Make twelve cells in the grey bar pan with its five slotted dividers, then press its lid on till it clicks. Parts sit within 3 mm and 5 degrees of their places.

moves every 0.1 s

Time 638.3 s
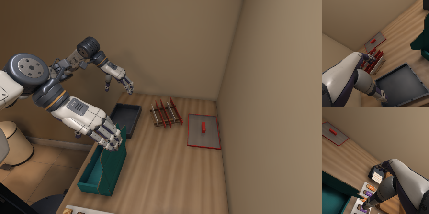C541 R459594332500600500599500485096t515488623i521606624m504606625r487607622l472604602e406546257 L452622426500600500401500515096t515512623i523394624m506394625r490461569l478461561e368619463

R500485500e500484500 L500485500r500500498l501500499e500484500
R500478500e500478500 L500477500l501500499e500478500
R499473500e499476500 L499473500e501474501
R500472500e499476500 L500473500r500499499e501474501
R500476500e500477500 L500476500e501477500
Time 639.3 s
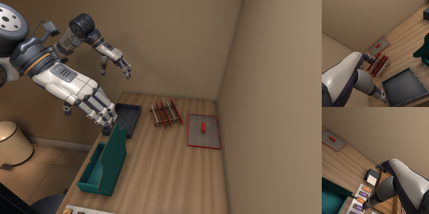C541 R459572332500600500599500485096t515488623i521606624m504606625r487607622l472604602e406524257 L451599425500600500401500515096t515512623i523394624m506394625r490460566l479461560e368597463

R500480500e500479500 L500480500e500479500
R500483500e501480500 L500483500e499482499
R500489500e502485499 L500489500e498487499
Le499495499
hold
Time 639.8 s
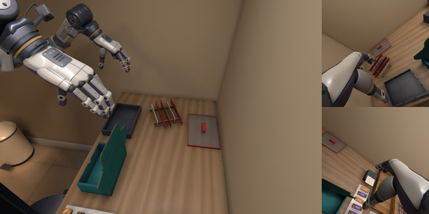C541 R458565332500600500599500485096t515488623i521606624m504606625r487607622l472604602e406516257 L451592426500600500401500515096t515512623i523394624m506394625r490460566l479461560e367589462

hold
hold
L500499500
hold
B500502494
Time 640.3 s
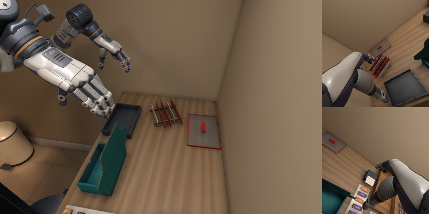C541 R459565332500600500599500485096t515488623i521606624m504606625r487607622l472604602e406516257 L452592425500600500401500515096t515512623i523394624m506394625r490460566l479461560e368589463

B500506482
B500511467
B500515453
B499518442
B498521433
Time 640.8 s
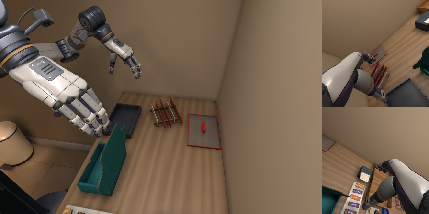C541 R459565319500600500595500470096t515488623i521606624m504606625r487607622l472604602e397516253 L466592412500600500405500530096t515512623i523394624m506394625r490460566l479461560e386589462

B497524427
B496525424
B494525424
B493523426
B493521432
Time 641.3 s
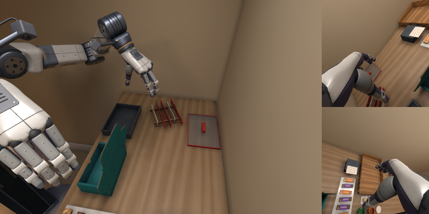C541 R451565298500600500584500445096t515488623i521606624m504606625r487607622l472604602e374516251 L484592386500600500416500555096t515512623i523394624m506394625r490460566l479461560e420589455

B493517440
B493513452
B495510464
B497506479
hold
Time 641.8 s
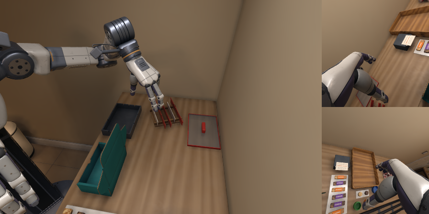C541 R444565288500600500575500434096t515488623i521606624m504606625r487607622l472604602e359516252 L488592370500600500425500566096t515512623i523394624m506394625r490460566l479461560e437589447

hold
hold
hold
hold
hold
L502504505500498500500t500492501i500511501m500508500
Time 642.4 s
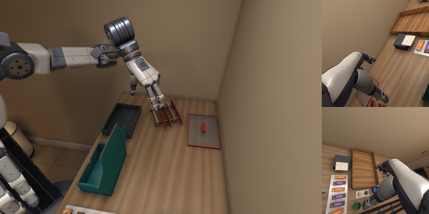C541 R444565288500600500575500434096t515488623i521606624m504606625r487607622l472604602e359516252 L488592371500600500425500566096t515512623i523394624m506394625r490460566l479461560e437589447

L505508510500496500500t500488501i500515501m500512500
L509514519500493499500t500487501i501513500m500512500
L513519526500490499500t500488500i501511500m500512500
L516527534500487498500t500487500i500512500m500512500
L519531540500485498500t500488500i500512500m500512500
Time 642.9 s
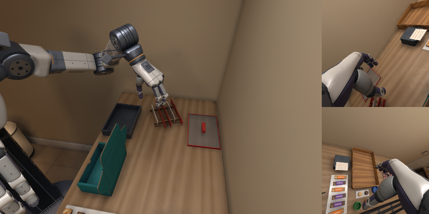C541 R444565288500600500575500434096t515488623i521606624m504606625r487607622l472604602e359516252 L493600381501600500416501555064t515494624i524416625m506412625r490460566l479461560e431600446

L521535545500483498500t500488500i500512500m500512500
L522535546500483498500t500489500i500512500m500512500
L522536546500482498500t500490500i500511500m500512500
L523535547500482497500t500491500i500505500m500511500e477517500
L523535546500482497500t500492500i500504500m500505500
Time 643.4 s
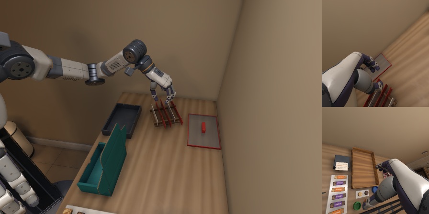C541 R444565288500600500575500434096t515488623i521606624m504606625r487607622l472604602e359516252 L504618404505600500404505527030t515477624i524433625m506431626r490460566l479461560e418613446

L523536547500482498500t500497500m500503500
L523536546500482498500i500501500
L522535546500483497500t500496499i500503499m500504499r500500499l500500499
L523536546500482497500t500499500i500501500m501500500l500501500
L523536545500482497500t500499500i500499500m501500500
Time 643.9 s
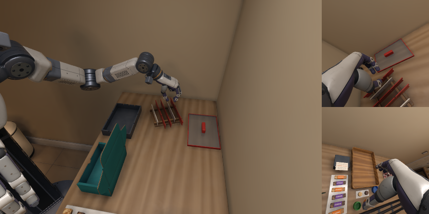C541 R444565288500600500575500434096t515488623i521606624m504606625r487607622l472604602e359516252 L516636428508600501400508496020t515471624i524436625m506436625r490460566l479461559e412619444

L522537543500483498500i500499500m500499500
L520537538500485498500
L515536527500489498500l500499500
L509534516501494498500
L504526506501497499500
